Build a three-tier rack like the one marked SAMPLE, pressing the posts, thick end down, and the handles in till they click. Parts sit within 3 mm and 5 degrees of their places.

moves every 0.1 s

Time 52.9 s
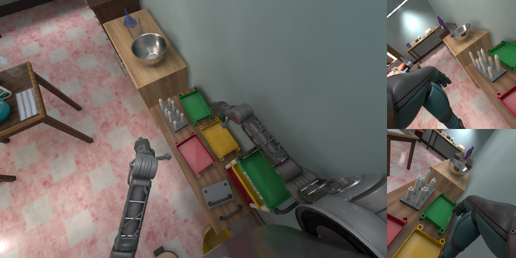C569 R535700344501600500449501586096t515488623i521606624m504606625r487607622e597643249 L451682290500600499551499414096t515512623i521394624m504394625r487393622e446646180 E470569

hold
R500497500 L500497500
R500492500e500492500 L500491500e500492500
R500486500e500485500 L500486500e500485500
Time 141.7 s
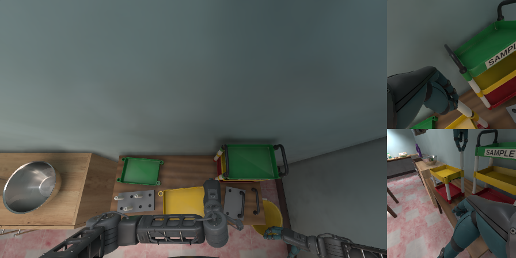C569 R600713190464578449428512569096t515488623i521606624m504606625r487607622e644587206 L525684252500600503500503400001t515462624i524448625m506445625r489457556e433644219 E500569

L500501500500500499500
hold
hold
L500503501
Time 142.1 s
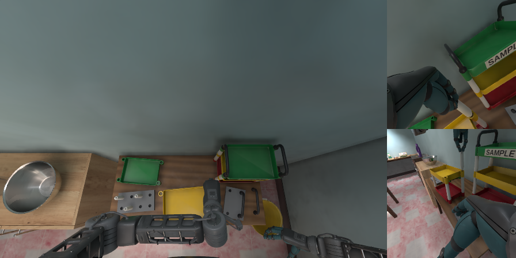C569 R600713190464578449428512569096t515488623i521606624m504606625r487607622e644587206 L525684252501600503500503400001t515462624i524448625m506445625r489457556e432644219 E500569

L500507501t500490497
L500510500
L499509500
L500506500
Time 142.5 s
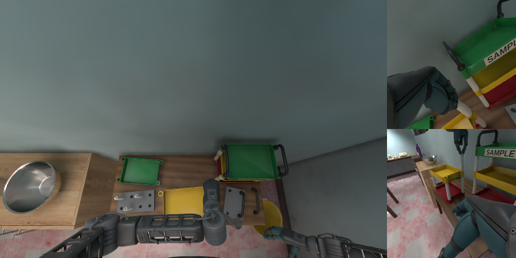C569 R600713190464578449428512569096t515488623i521606624m504606625r487607622e644587206 L525687252501600503500503400000t514462624i524448625m506445625r489457556e432644219 E500569

hold
hold
hold
L500503500
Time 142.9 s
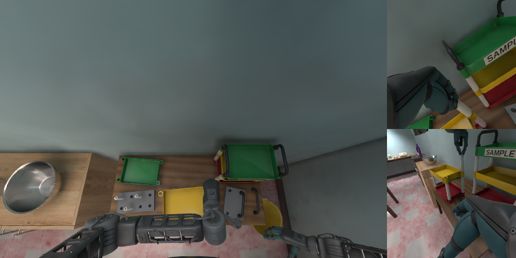C569 R600713190464578449428512569096t515488623i521606624m504606625r487607622e644587206 L525688252501600503500503400000t514462624i524448625m506445625r489457556e432644219 E500569

L499507500
L498512499
L496514499
L495517497
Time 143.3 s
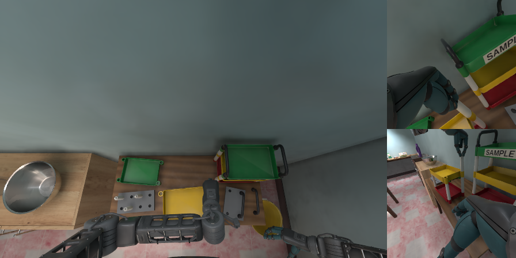C569 R600714190464578449428512569096t515488623i521606624m504606625r487607622e644587206 L525690252503600504500504400000t514462624i524449625m506446624r489457556e431644218 E500569

L493520496t502490496m500505498e495499501
L493521496
L493520496
L495513495
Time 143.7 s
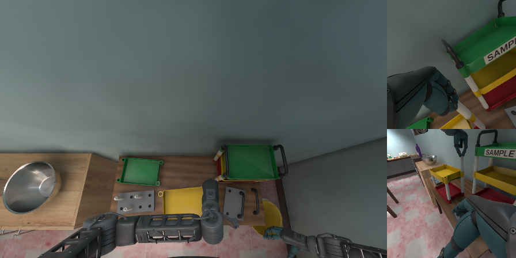C569 R600714190464578449428512569096t515488623i521606624m504606625r487607622e644588206 L525691253504600505500505400000t514464624i524451624m506447624r489457556e431644219 E500569

L497505496
L499499498
L500494499
L501493500
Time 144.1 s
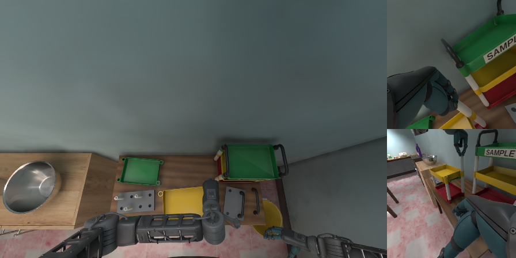C569 R600713190464578449428512569096t515488623i521606624m504606625r487607622e644587206 L524689252501600503500503400001t515463624i524449625m506446625r489457556e432644219 E500569

L501495500
hold
hold
L500503500
L500506500
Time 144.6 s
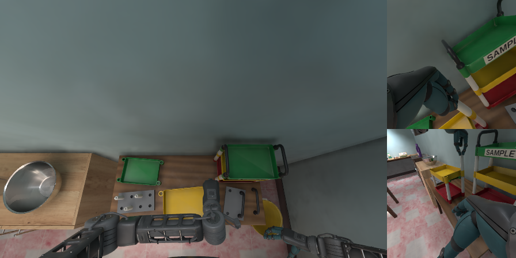C569 R600714190464578449428512569096t515488623i521606624m504606625r487607622e644587206 L524689252501600503500503400001t515463624i524449625m506446625r489457556e432644219 E500569

L500505500
L500502500
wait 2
Lt501495499i499503499m500503499
Lt500499500i500501500m500501500
Lt500502500i500498500m500498500
Lt500504500i500496500m500496500
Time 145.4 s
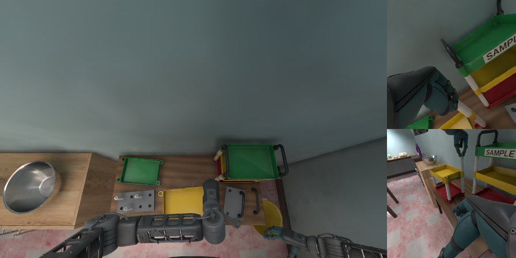C569 R600714190464578449428512569096t515488623i521606624m504606625r487607622e644587206 L525690252501600503500503400003t515464624i525448625m506445625r489457556e432644218 E500569

Lt500511500i501485500m500489500r500501502
Li500482499m500487500r501502506
L500500500t500505500i499486499m500491500r501502508
Li499496500m500497500
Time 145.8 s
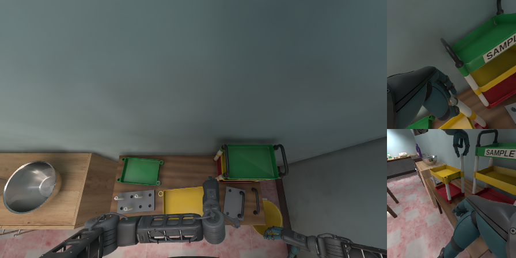C569 R600714190464578449428512569096t515488623i521606624m504606625r487607622e644587206 L524690252501600503500503400027t514474624i524431624m506432625r490459561e432644218 E500569

Lr500500504
Li500502501r500500503
L500495500
L499487500
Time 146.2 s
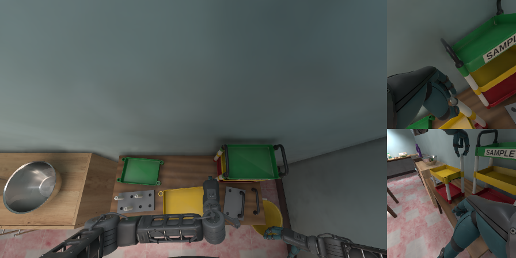C569 R600714190464578449428512569096t515488623i521606624m504606625r487607622e644587206 L524690252501600503500503400026t515473624i524432625m506432625r490459566e432644218 E500569

L491483499
L478487498e479496502
L464496497e465493500
L454504496e454489497
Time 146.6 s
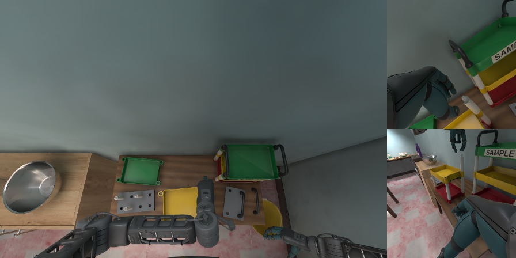C569 R600714190464578449428512569096t515488623i521606624m504606625r487607622e644587206 L517685251501600503500503400026t515473624i524432626m506432625r490459566e424643219 E500569

L448510495e449485493
L447513495e448481493
L447515495499500500500e450477492
L448516495e453474492
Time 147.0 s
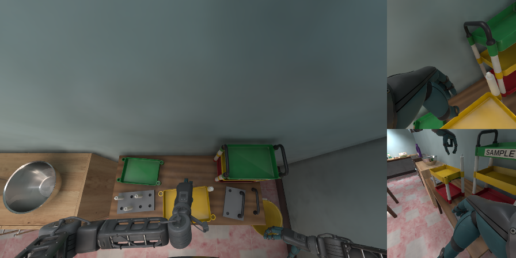C569 R600714190464578449428512569096t515488623i521606624m504606625r487607622e644587206 L495689249502600503500503400026t515473624i524432626m506432625r490459566e403635216 E500569

L449517495499500501500e456472493
L449518496e460470493
L450519496e463469493
L449520495e466468494
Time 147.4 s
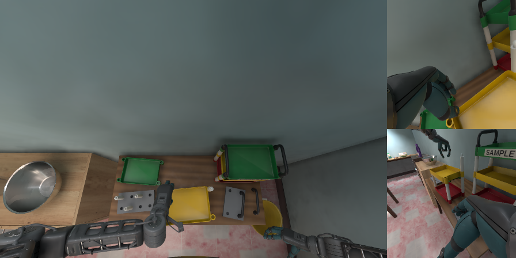C569 R600714190464578449428512569096t515488623i521606624m504606625r487607622e644587206 L474697248501600502500502400026t515473624i524432626m506432625r490459566e386623213 E500569

L450521495499500500500
L450522495
L451523496
L451523495
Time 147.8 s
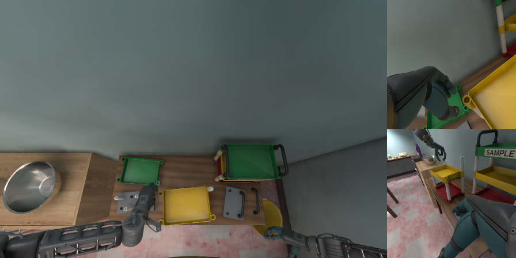C569 R600714190464578449428512569096t515488623i521606624m504606625r487607622e644587206 L454706245501600501500501400026t515473624i524432626m506432625r490459566e375611210 E500569

L451524496499500501500
L451525496
L454527496
L456529495e496492500
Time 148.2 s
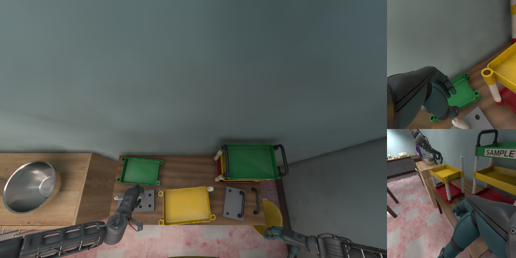C569 R600714190464578449428512569096t515488623i521606624m504606625r487607622e644587206 L434716244500600500500500400026t515473624i524432626m506432625r490459566e370603208 E500569

L465528497
L476524499
L488517498499500500500
L496508499
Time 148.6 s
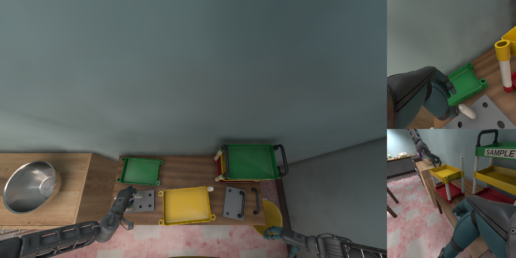C569 R600714190464578449428512569096t515488623i521606624m504606625r487607622e644587206 L423726242500600500500500400026t515473624i524432626m506432625r490459566e371604208 E500569

L499502501
hold
hold
L500510500
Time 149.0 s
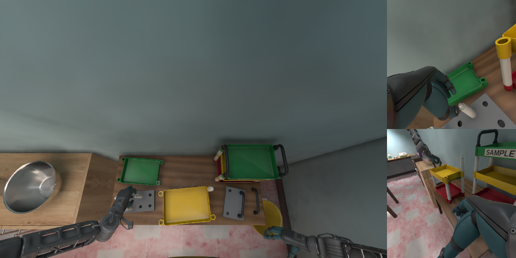C569 R600714190464578449428512569096t515488623i521606624m504606625r487607622e644587206 L422727243500600500500500400026t515473624i524432626m506432625r490459566e371604208 E500569

L500521500
L501526500500499500500
L501523500
L500514500
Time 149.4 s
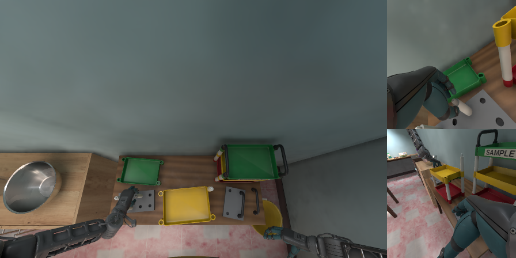C569 R600714190464578449428512569096t515488623i521606624m504606625r487607622e644587206 L423736243500600500501500400026t515473624i524432626m506432625r490459566e375611208 E500569

hold
hold
hold
Lt500496501i500505500m500504501
hold
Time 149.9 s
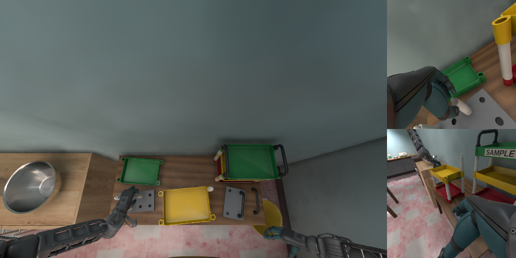C569 R600714190464578449428512569096t515488623i521606624m504606625r487607622e644587206 L423737243500600500501500400024t515473624i524433626m506433625r490459566e376611208 E500569

Lt500495500i500506500m500504500
Lt500494500i500506500m500506500
Lt500494500i500506500
Lt500495500i500506500m500505500
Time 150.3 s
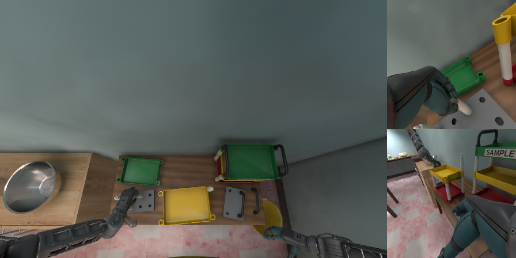C569 R600714190464578449428512569096t515488623i521606624m504606625r487607622e644587206 L423737243500600500501500400010t515466625i524441626m506440626r490459566e376611208 E500569

Lt500494500i500506500m500506500
Lt500494500i500506500m500506500
Lt500499499i499502499m500506499
Lt501494498i499503499m500502499
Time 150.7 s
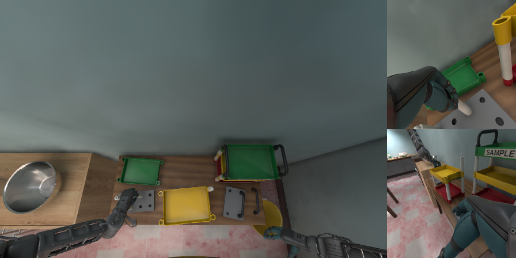C569 R600714190464578449428512569096t515488623i521606624m504606625r487607622e644587206 L423737243500600500501500400003t514463626i525446626m506445626r490459566e375611208 E500569

Lt501489496i498504498m500502498r500500498
Lt502484495i498507497m500503497r500500497
L500498500m500505497
L500489500i498508497r500500497
